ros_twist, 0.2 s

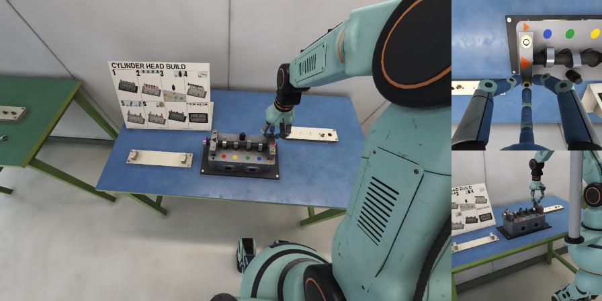R 445 63 163, -1 0 -100, 51 86 0, 20, tips 0 -18 147, 16 9 147, -16 9 147. Base. Camera 38 215 736, 49 3 -87, 7 -100 0

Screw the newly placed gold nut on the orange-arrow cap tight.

twist: {linear: {x: 0.000, y: 0.001, z: 0.000}, angular: {x: 0.00, y: -0.01, z: 2.17}}
gripper: {position: 0.020}
thumb: {thumb_x: 0.000, thumb_y: 0.000, thumb_z: 0.000}
index: {index_x: 0.000, index_y: 0.000, index_z: 0.000}
middle: {middle_x: 0.000, middle_y: 0.000, middle_z: 0.000}
cmd_vel: {linear: {x: 0.000, y: 0.000}, angular: {z: 0.00}}
